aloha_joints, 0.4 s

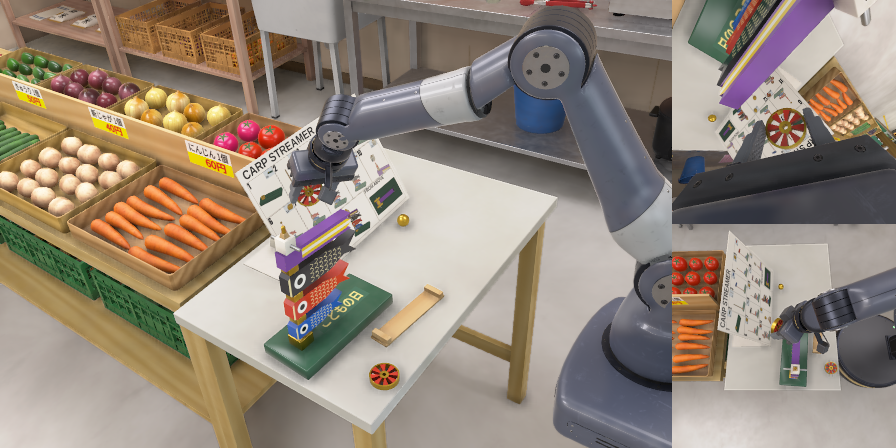R joints -13 39 70 -20 44 59, 675 83 279, 52 -13 -85, 52 83 19, 55. Torso joints 487. Base. Camera -28 836 948, 53 -61 -59, -80 -60 -10
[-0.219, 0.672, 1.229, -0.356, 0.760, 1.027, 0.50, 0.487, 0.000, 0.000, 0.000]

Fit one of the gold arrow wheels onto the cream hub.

[-0.358, 0.689, 1.165, -0.563, 0.857, 0.994, 0.41, 0.487, 0.000, 0.000, 0.000]
